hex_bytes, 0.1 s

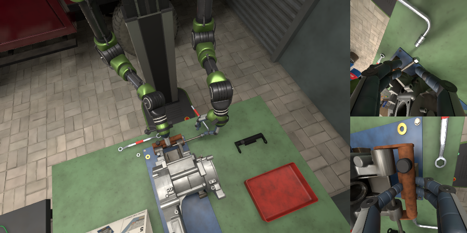R -81 822 265, 8 97 -24, -32 25 91, 21, tips 0 -19 144, 12 19 145, -12 19 145. L 96 769 303, -47 87 -14, 75 31 -59, 28, tips 0 23 146, 12 -22 147, -12 -22 147. Base. Camera 1682, -4 90 44, 100 5 0

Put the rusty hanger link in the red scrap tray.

800800800800800800F248008008008008008008008008007B97E181E7508C694BC81800800800800800800800800800800800800
